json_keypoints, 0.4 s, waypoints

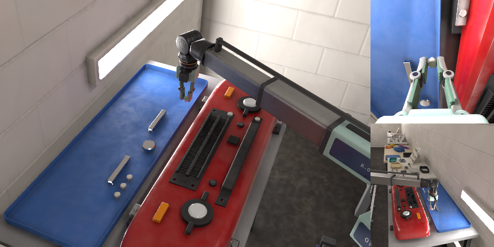R 287 -860 69, 0 0 -100, -66 75 0, 17. Base. Camera 917 268 1006, -38 -67 -64, -89 45 6
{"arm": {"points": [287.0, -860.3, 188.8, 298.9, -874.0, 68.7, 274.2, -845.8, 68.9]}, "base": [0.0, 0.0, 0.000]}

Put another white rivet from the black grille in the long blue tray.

{"arm": {"points": [299.2, -885.4, 134.8, 305.6, -893.2, 14.8, 292.4, -878.1, 14.8]}}
